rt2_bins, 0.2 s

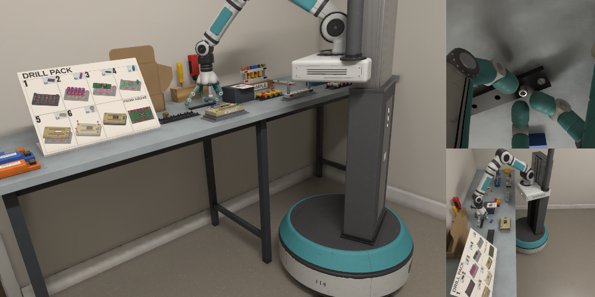R 606 165 834, 0 0 -100, -98 18 0, 18, tips 0 -17 133, 106 -35 135, 10 14 133, -10 14 133, -112 -37 129. Base. Camera -376 1472 1183, 54 -77 -34, -83 -55 -8

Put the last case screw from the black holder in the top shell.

0 128 128 128 128 128 128 226 128 128 128 129 128 127 128 128 128 128 128 128 128 128 128 128 128 128
